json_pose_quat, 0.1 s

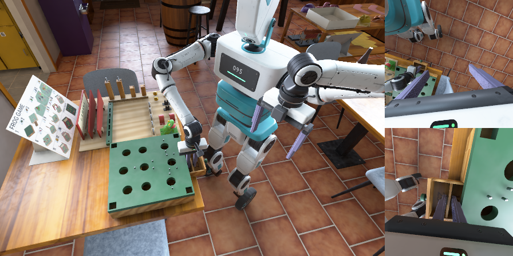R 401 16 32, 1 -1 -100, 89 -47 1, 19. L 319 304 418, 0 0 -100, 0 100 0, 128. Base. Camera 807 465 939, -46 -51 -73, -76 65 2
{"right": {"position": [0.401, 0.016, 0.032], "rotation": [0.005, 0.856, 0.517, 0.001], "gripper": 0.019}, "left": {"position": [0.319, 0.304, 0.418], "rotation": [0.000, 0.000, 1.000, 0.000], "gripper": 0.128}, "base": [0.000, 0.000, 0.000]}

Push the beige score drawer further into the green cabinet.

{"right": {"position": [0.401, 0.015, 0.039]}}
